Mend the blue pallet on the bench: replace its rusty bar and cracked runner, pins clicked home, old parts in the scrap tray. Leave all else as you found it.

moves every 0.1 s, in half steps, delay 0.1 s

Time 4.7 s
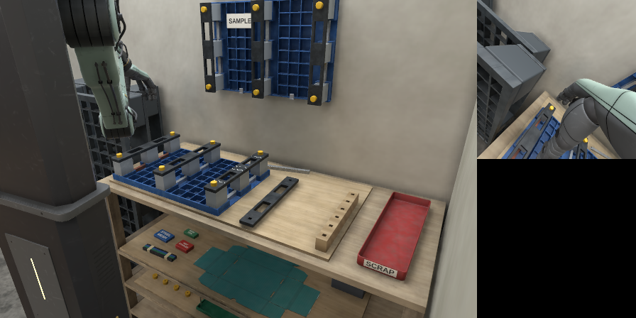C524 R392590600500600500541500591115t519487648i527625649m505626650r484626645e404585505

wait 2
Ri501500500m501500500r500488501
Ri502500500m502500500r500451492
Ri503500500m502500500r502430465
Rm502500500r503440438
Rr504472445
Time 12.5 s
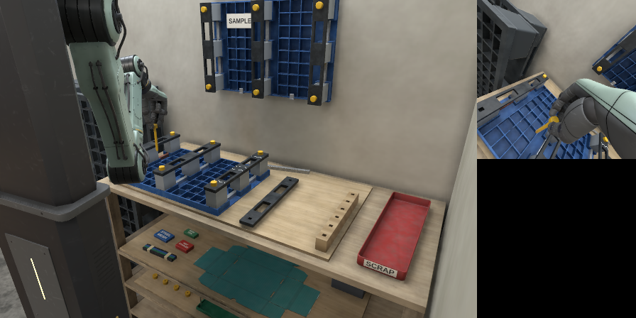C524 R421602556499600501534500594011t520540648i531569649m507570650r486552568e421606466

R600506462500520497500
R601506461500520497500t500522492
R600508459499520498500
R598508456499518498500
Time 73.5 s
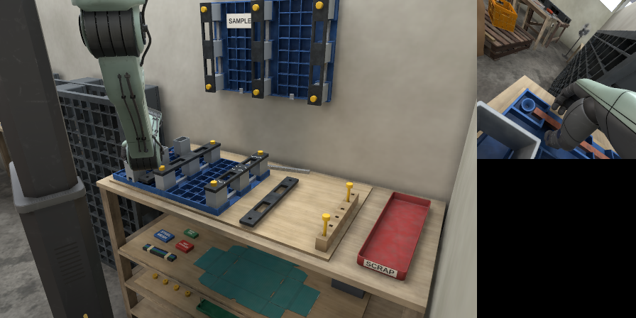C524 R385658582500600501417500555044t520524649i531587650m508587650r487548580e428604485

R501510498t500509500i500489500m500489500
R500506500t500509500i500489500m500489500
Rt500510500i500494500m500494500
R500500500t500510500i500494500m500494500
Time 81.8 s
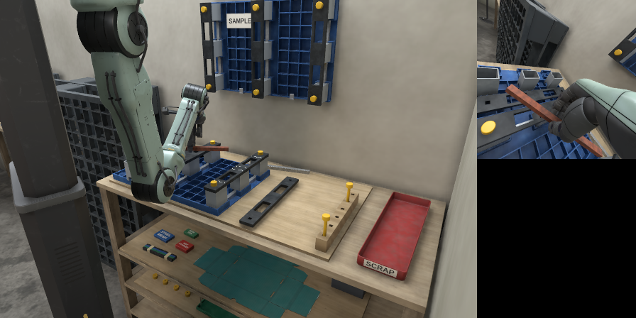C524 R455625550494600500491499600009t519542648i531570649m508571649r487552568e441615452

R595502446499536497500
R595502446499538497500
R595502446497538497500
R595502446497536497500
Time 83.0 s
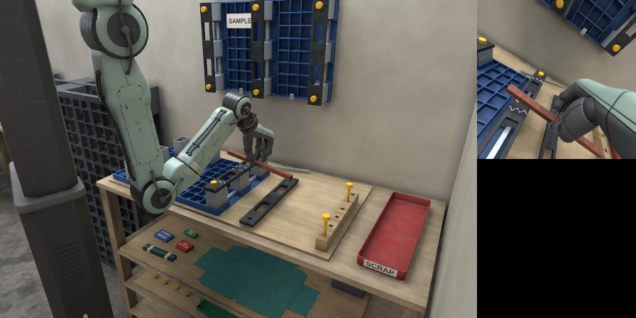C524 R517626515496600503568500573009t519542648i531570649m508571649r487552568e444615445

R595502446497538497500
R595500446497536497500
R594500447497536497500
R594500447499538497500
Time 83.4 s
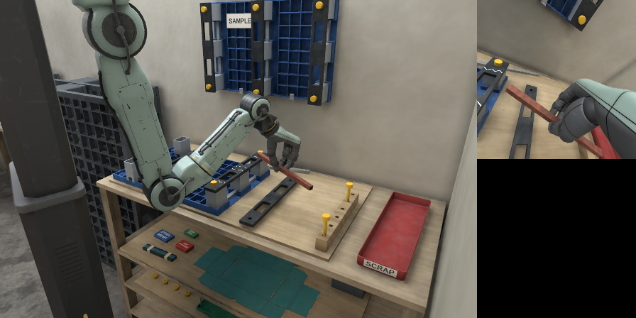C524 R538626503498600503586500551009t519542648i531570649m508571649r487552568e451614447

R595502446498538499500
R597500446496538499500m500490495
R597500446497538497500
R595500446499536497500
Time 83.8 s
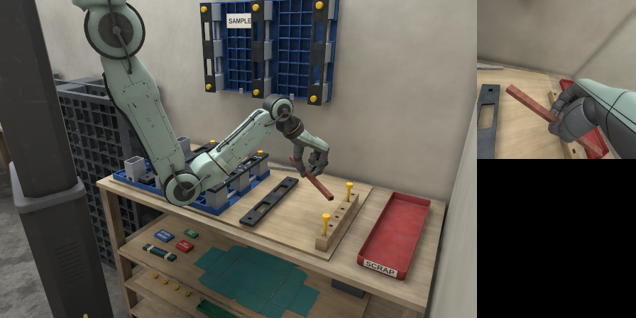C524 R558626491498600503597501525009t519542648i531570649m508571649r487552568e462612450

R595500446498536499500
R595500446496538499500
R595500446497538497500
R595500446497536497500
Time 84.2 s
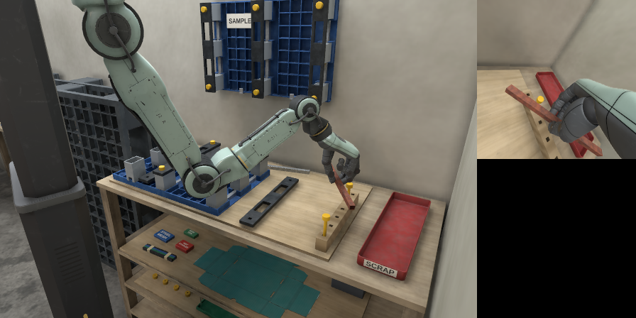C524 R582627478499600502600501493009t519542648i531570649m508571649r487552568e479605452

R595500446498536499500
R594500447498538499500
R592502447497536497500
R587506449497534497500
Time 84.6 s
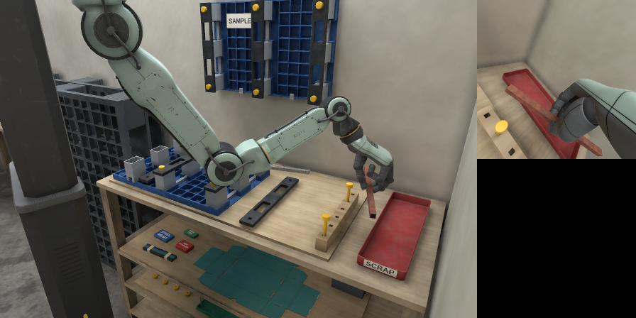C524 R600627468499600502595502469009t519542648i531570649m508571649r487552568e492598453

R574524457498530499500
R562544465498524499500
R549562471497520497500
R535578481499514497500
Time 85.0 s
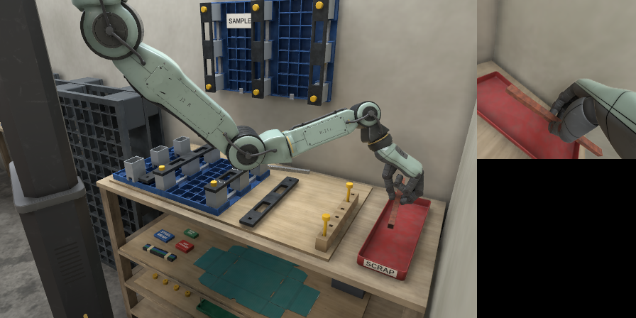C524 R618634457499600501585501447009t519542648i531570649m508571649r487552568e507585453

R519582488499508497500
R508566495
R503546499
R500522500
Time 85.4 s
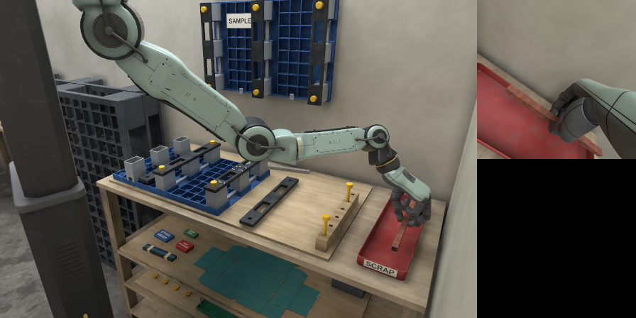C524 R622650455499600500582501443009t519542648i531570649m508571649r487552568e511582453

R500506500
hold
hold
hold
hold
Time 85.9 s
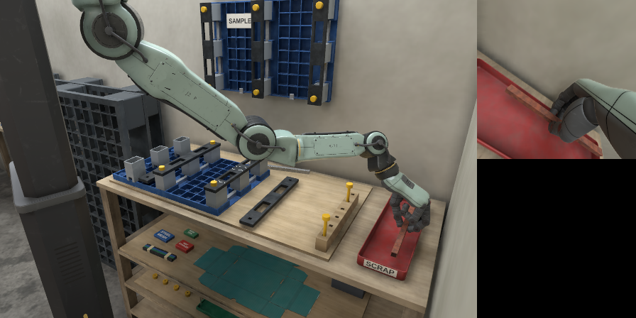C524 R622652455500600500582500443009t519542648i531570649m508571649r487552568e511582453

R498498499
hold
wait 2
R499502502497502503500
R499510502494502504500
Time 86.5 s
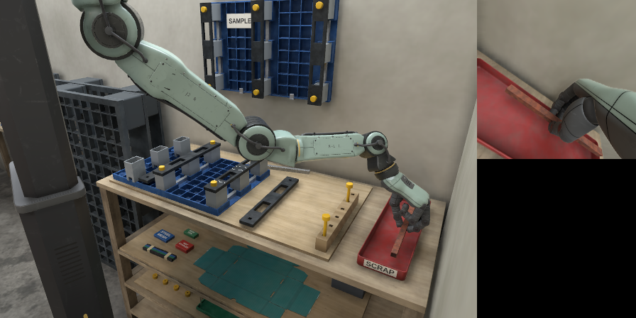C524 R622652455500600500582500443009t519542648i531570649m508571649r487552568e511582453

R499522502
R497534501
R500536500
R500534500
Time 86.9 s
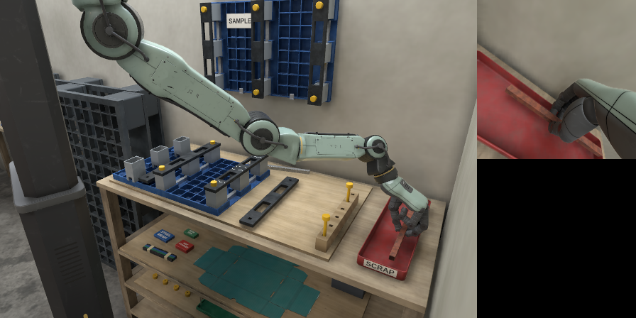C524 R622657455498600498581500442009t519542648i531570649m508571649r487552568e513579454

R500526500
R500518500
R500508500
hold
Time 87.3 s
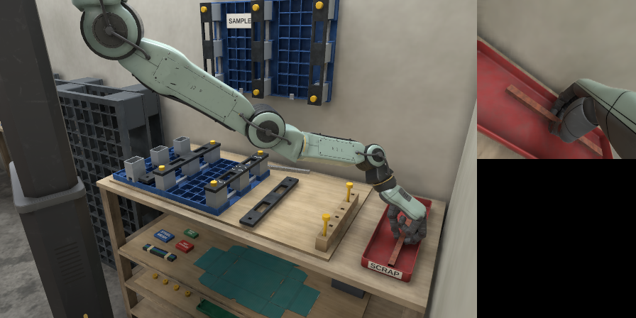C524 R622663455498600498581500442009t519542648i530570649m508571649r487552568e517574455

hold
Rt501510497i499495498m500495497
Rt500501500i500501500m500499500
Rt500499500m500501500
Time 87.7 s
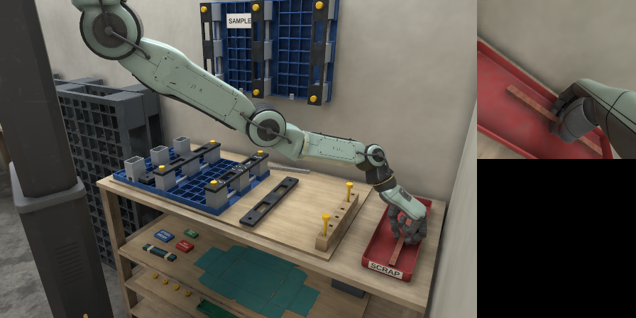C524 R622663455499600498582500442010t519542648i531571649m508571649r487552568e517573455

R498504499
Rt500499500i500501500m500501500
R498502499t500499500m500502500
R496496499t500495500i500505500m500506500r500500501
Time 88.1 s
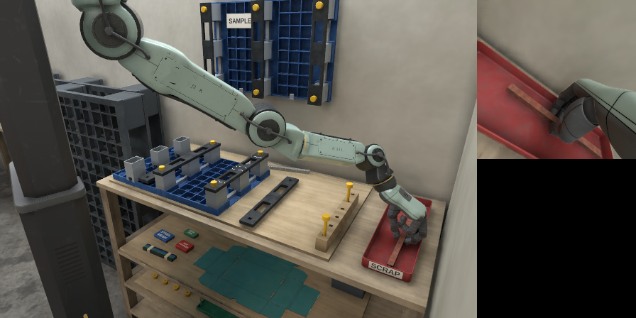C524 R622663455499600498581500442013t519540648i531572650m508572650r487552568e517574455

R496490499t500489500i500510500m500511500r500498505
R500476500t500487500i500512500m500515500r500497508
R500464500t500489500i500510500m499516499r500497508
R499444502m499513499r500499506
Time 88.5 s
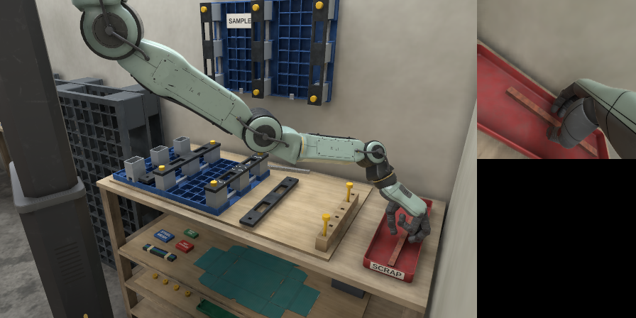C524 R622659455498600498581500442036t519529648i531583650m508585649r487549574e515577455

R498426506500498500500m500502500r500499504
R494414515500494500500m500496501
R490406528500490500500
R484414549500482500500
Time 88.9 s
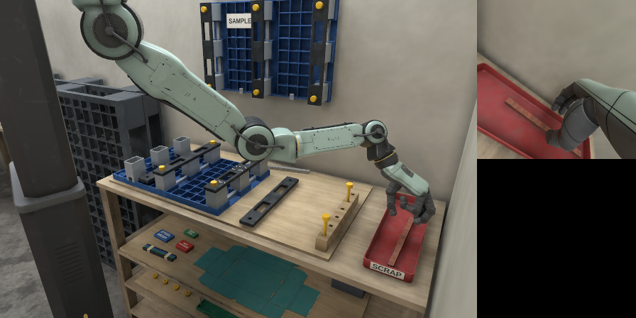C524 R621642458499600498583499445044t519525648i531587650m508589649r487548579e510583454

R478436571500474500500
R473464590500468500500
R470488598500464500500
R467506601500462500500
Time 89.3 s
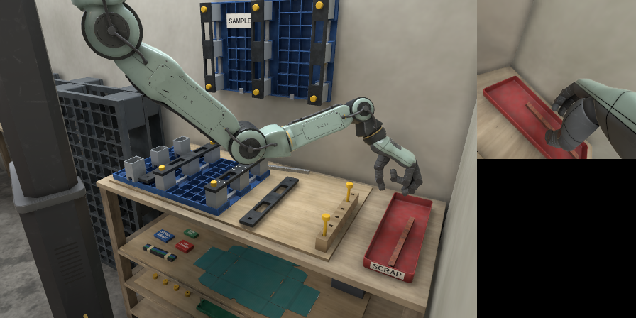C524 R616630474501600497593499463044t519525648i531587650m508588650r487548579e505587458

R463510599501462498500
R460512596501464498500
R459512594501464498500
R457512593503464499500
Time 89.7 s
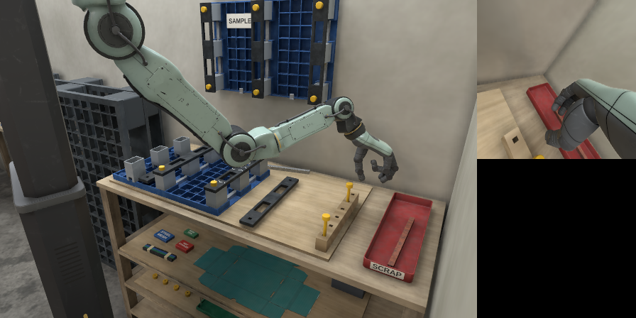C524 R607632496503600497600497491044t519525648i531587650m508588650r487548579e498591463

R455512592503464499500
R453512591503462499500
R450512588503462499500
R445512586503464499500
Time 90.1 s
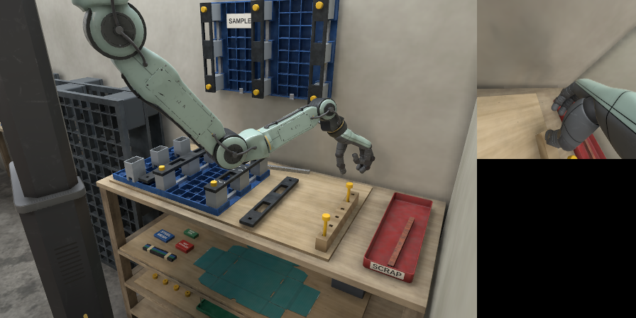C524 R596635519505600499597496523044t519525648i531587650m508588650r487548579e490595468

R443510585503464499500
R441512585503464499500
R440514582503464499500
R438512581503462499500
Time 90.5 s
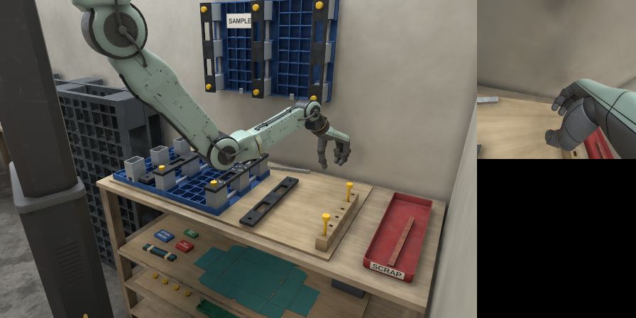C524 R583638538506600502587494549044t519525648i531587650m508588650r487548579e485597471

R435510578503462499500
R431512577504464501500
R429512576504464501500
R427512575503464499500
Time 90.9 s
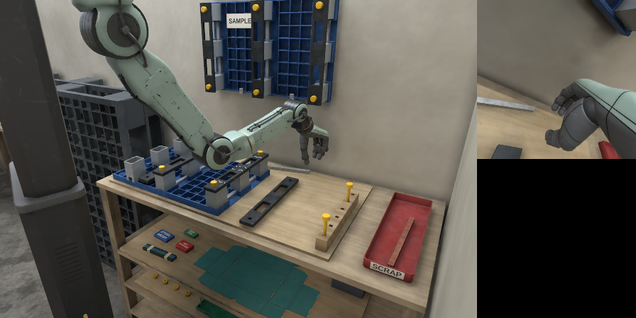C524 R567640556506600505569492572044t519525648i531587650m508588650r487548579e481598475

R424512572503464499500
R424510572504464501500
R425510570504466501500
R435520559502470501500
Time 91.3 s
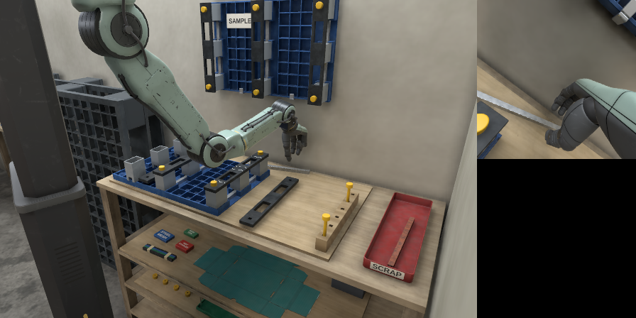C524 R552642570505600507550491586044t519525648i531587650m508588650r487548579e478598478

R448536547502476501500
R467544531502484501500
R484546513502492501500
R496534505
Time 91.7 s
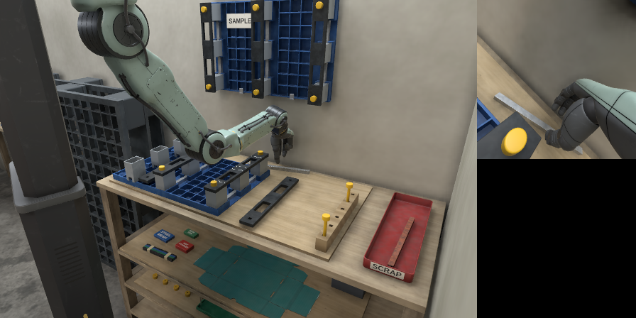C524 R542652580504600509535490593044t519525648i531587650m508588650r487548579e476597482

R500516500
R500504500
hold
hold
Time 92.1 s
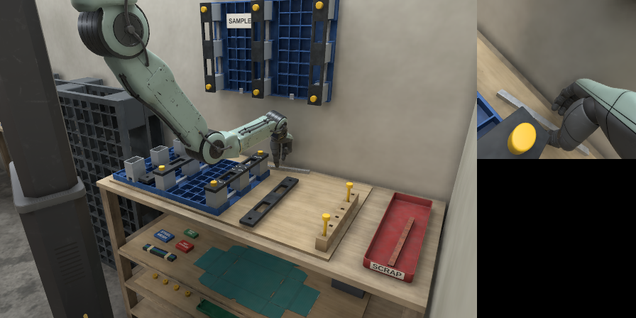C524 R542654580504599509535490593044t519525648i531587650m508588650r487548579e476597482

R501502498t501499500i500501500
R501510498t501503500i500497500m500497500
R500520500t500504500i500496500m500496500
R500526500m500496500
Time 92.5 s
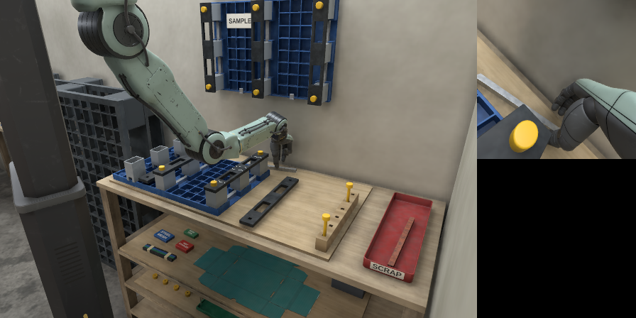C524 R542656580504600509535490593041t519526648i531586650m508586650r487548579e476597482

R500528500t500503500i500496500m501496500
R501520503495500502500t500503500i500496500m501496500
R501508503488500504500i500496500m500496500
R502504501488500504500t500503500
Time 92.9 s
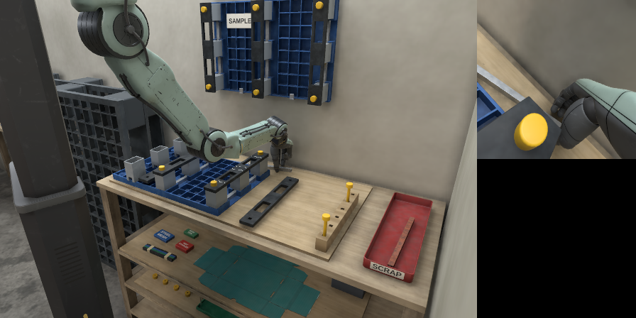C524 R542660580502600506535493593032t519530648i531581650m509581650r487548579e477596483

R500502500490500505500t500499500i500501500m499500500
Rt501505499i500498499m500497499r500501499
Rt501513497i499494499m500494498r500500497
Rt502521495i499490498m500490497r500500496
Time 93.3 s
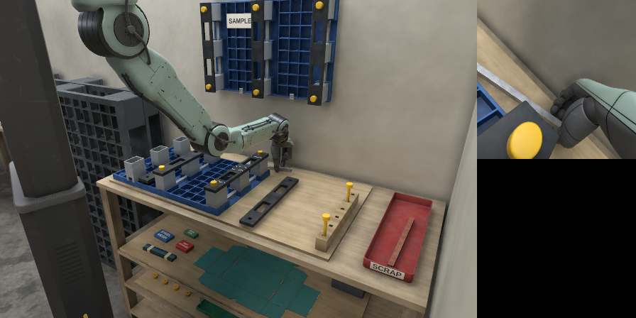C524 R542661580500600500535500594027t520533648i531579649m508578649r487548579e479593486

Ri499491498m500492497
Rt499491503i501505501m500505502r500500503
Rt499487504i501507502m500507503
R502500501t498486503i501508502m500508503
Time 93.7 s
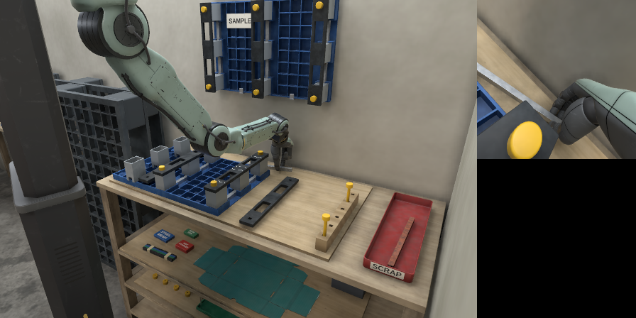C524 R542661580500600500535500594017t520540647i530575649m508576649r487548577e479593486

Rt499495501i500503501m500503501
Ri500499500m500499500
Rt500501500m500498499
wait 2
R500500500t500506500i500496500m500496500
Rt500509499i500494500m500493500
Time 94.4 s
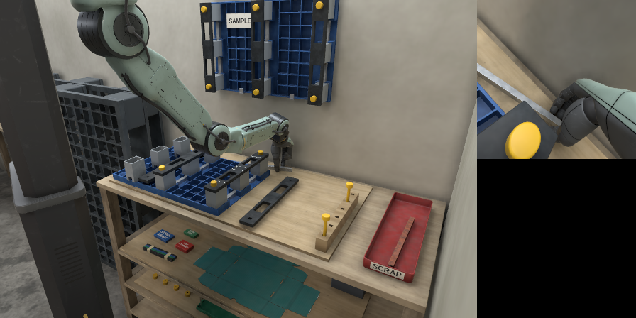C524 R542661580500600500535500594028t519532649i531579650m508579650r487548579e479593486

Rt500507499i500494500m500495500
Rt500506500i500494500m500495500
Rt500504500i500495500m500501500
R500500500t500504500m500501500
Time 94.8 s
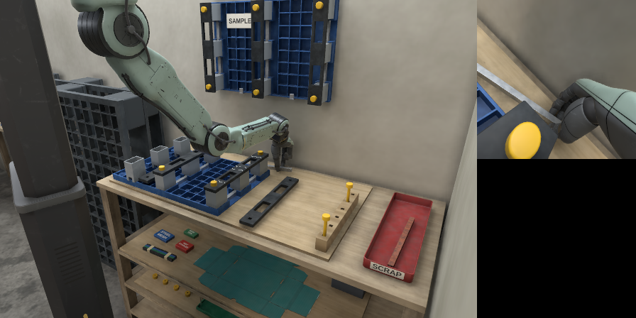C524 R542661580500600500535500594014t519539649i531572650m508573650r487548579e479593486

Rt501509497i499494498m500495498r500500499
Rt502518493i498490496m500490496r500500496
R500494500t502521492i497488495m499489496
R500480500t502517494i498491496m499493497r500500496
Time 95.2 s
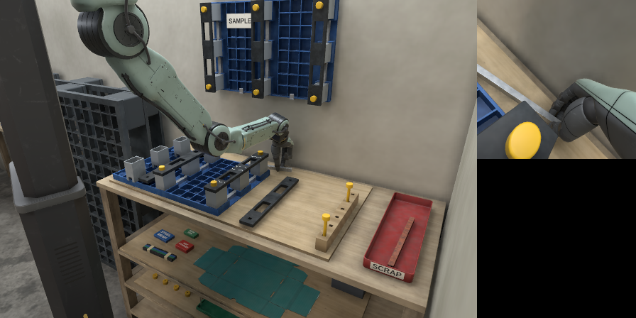C524 R542661580500600500535500594010t519541648i531570650m508571649r487548578e479593486

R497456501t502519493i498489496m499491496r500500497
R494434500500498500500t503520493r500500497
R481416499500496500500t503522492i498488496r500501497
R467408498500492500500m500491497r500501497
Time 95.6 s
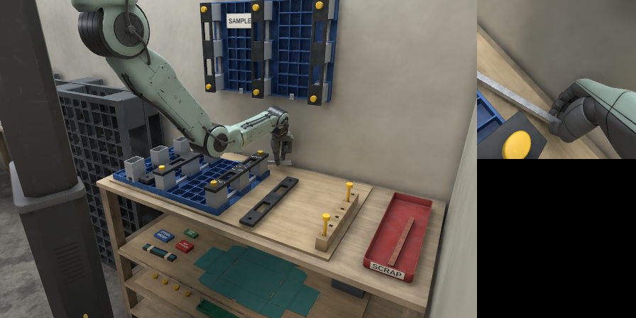C524 R541650580500600501534499594009t519542648i531570650m508570649r487548573e477595485

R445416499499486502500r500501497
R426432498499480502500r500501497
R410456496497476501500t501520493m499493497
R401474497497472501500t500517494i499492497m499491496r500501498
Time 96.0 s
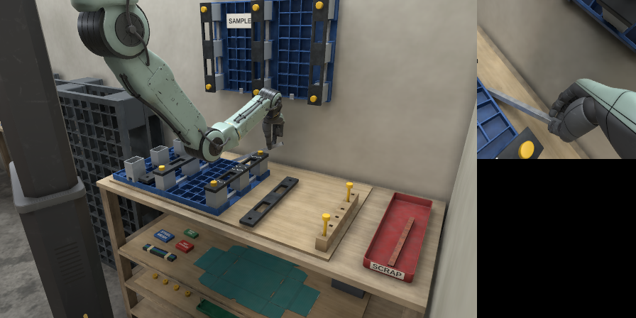C524 R528633579501600501523499597006t522544648i530568649m508570650r487550569e472598483

R394484497499470502500t498515495m500492496r500502499
R396486500499472502500t499510497m500493497
R396490500497472501500t500505498i499497499m500499500
R397492502499472502500t499491503i500505502m500506503r500497512
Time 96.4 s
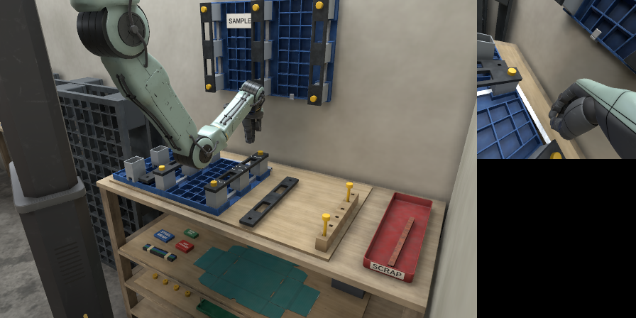C524 R505629579501600501502499600000t520552645i530564648m508563647r487552568e463602481

R395490506499472504500
R395488506499472504500r500497509
R397486509499472502500r500500503
R396488510499472502500
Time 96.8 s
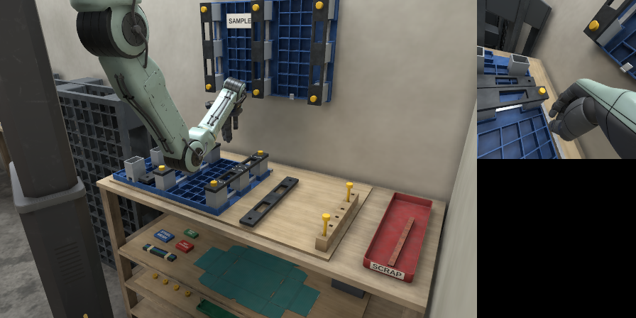C524 R482626580500600501481499598006t519544648i530568650m508569649r487548579e457604481

R397488513499472502500
R398488516499472502500
R399488518500472500500
R399486518500472500500
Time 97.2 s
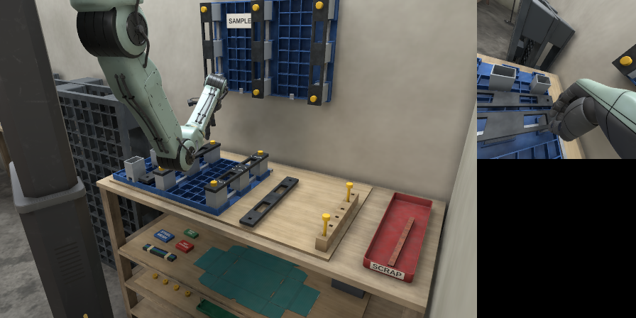C524 R459623583501600500460500592006t519543648i530569650m508569649r487549580e451604484

R401486521499472502500
R401486525499472502500
R401488525499472502500
R402486528501472503500
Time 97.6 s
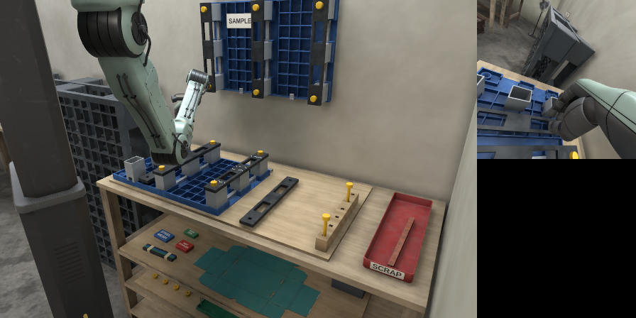C524 R440621587501600500444501583006t519543648i530569650m508569649r487549580e446602490

R403490530501472503500
R403500530500472500500
R409522528500474500500
R417544527501476503500
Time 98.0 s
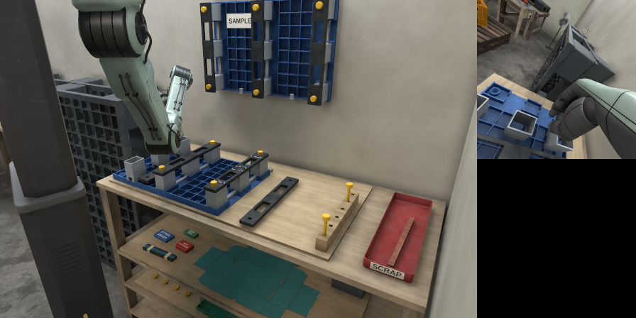C524 R415620595501600500425501566006t519543648i530569650m508569649r487549580e437595500

R435568521501482503500
R456584516502488501500
R473594509502492501500
R485592505
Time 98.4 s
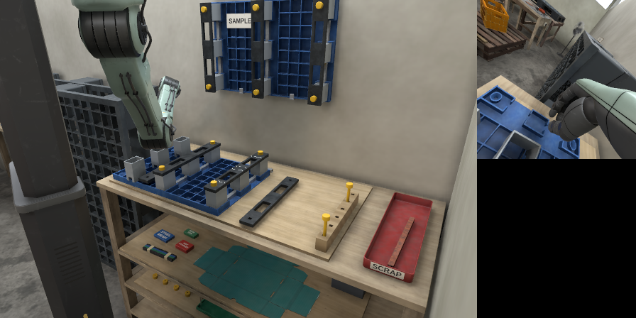C524 R403633599501600499418501557006t519543648i530569650m508569649r487549580e434594502

R495578502502498501500
R502560501
R504542500
R503528497
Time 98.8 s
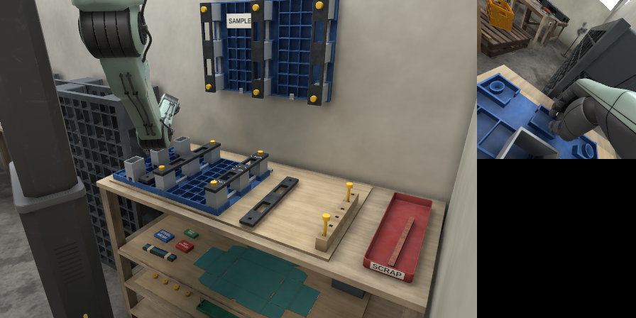C524 R400650600500600499416501554006t519543648i530569650m508569649r487549580e433594502

R503516499
hold
hold
hold
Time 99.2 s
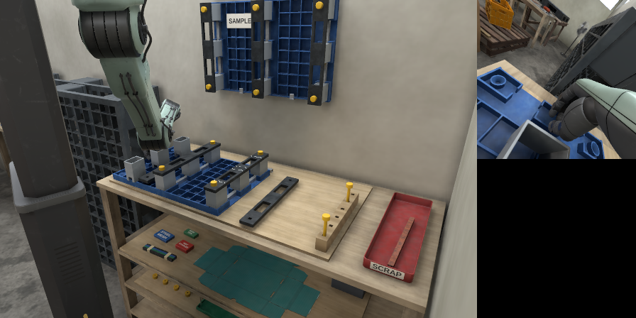C524 R401654600500600500416500555006t519543648i530569650m508569649r487549580e433594501

R498490499t500498500i500503500m500502500
R497472501t500494500i500506500m500506500
R495448502t500491500i500509500m500509500
R494426504
